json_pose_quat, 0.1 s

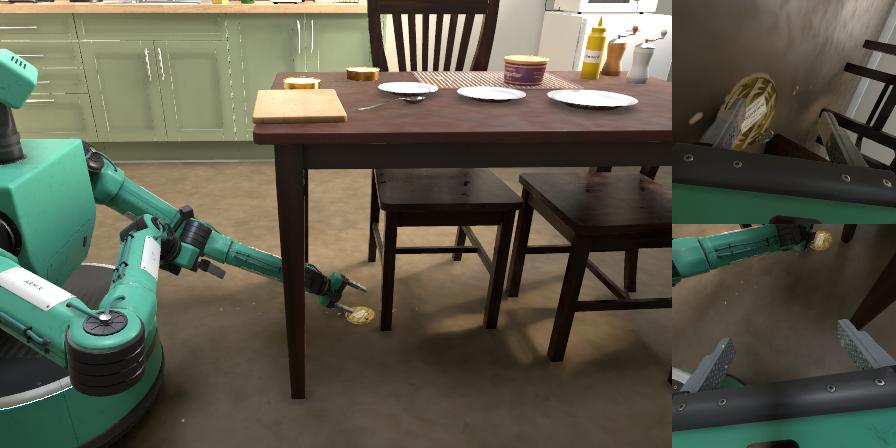R 426 26 397, 38 60 -71, 84 -54 -1, 110. L 834 391 50, 84 16 -52, 51 10 85, 79. Camera 712 -1059 1021, 3 90 -43, 100 -4 0
{"right": {"position": [0.426, 0.026, 0.397], "rotation": [0.187, -0.810, -0.444, -0.335], "gripper": 0.110}, "left": {"position": [0.834, 0.391, 0.050], "rotation": [0.313, 0.556, 0.673, 0.375], "gripper": 0.079}}

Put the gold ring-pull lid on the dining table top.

{"right": {"position": [0.427, 0.026, 0.397], "rotation": [0.186, -0.810, -0.444, -0.334]}, "left": {"position": [0.831, 0.392, 0.044], "rotation": [0.308, 0.558, 0.674, 0.374], "gripper": 0.080}}
